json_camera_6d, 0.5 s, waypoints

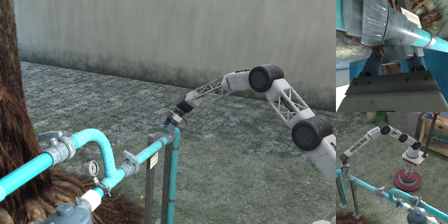R -6 96 2276, -61 79 6, 29 29 -91, 63. Camera 1742, 6 -94 -34
{"arm": {"position": [-0.006, 0.096, 2.276], "rotation": [0.736, 0.539, 0.410, 0.293, 0.293, -0.910], "gripper": 0.063}}

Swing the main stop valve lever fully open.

{"arm": {"position": [-0.008, 0.102, 2.267], "rotation": [0.607, 0.454, 0.653, 0.598, 0.280, -0.751], "gripper": 0.059}}
